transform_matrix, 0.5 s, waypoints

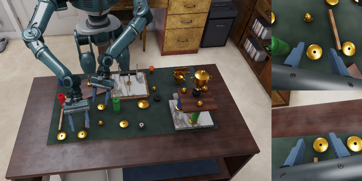R 717 -248 79, 67 -6 -74, -7 -100 2, 56. L 587 -131 67, 45 -32 -83, -58 -81 0, 57. Base. Camera 1287 -169 925, -62 20 -76, 31 95 -1
right matrix: 0.737 -0.071 0.672 0.717 -0.037 -0.997 -0.065 -0.248 0.675 0.023 -0.737 0.079; gripper: 0.056
left matrix: 0.677 -0.581 0.453 0.587 -0.483 -0.814 -0.322 -0.131 0.556 -0.001 -0.831 0.067; gripper: 0.057
base: 0.000 0.000 0.000

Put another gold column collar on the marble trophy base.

left matrix: 0.676 -0.582 0.453 0.588 -0.484 -0.814 -0.323 -0.132 0.556 -0.001 -0.831 0.029
